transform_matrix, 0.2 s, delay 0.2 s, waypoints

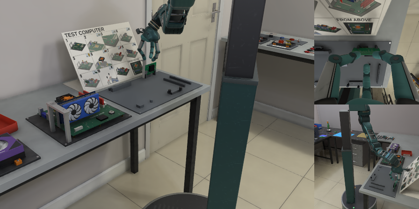R 329 -469 107, 4 -2 -100, -85 -53 -2, 35, tips 0 -26 152, 23 13 152, -22 13 152. Base. Camera -83 1042 579, 21 -88 -43, -97 -25 2
matrix: 0.529 -0.848 0.039 0.329 -0.848 -0.530 -0.020 -0.469 0.037 -0.023 -0.999 0.107; gripper: 0.035; thumb: 0.000 -0.026 0.152; index: 0.023 0.013 0.152; middle: -0.022 0.013 0.152
base: 0.000 0.000 0.000

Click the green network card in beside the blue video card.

matrix: 0.529 -0.848 0.040 0.329 -0.848 -0.530 -0.020 -0.469 0.038 -0.023 -0.999 0.099; gripper: 0.036; index: 0.023 0.014 0.152; middle: -0.022 0.013 0.153
base: 0.000 0.000 -0.001
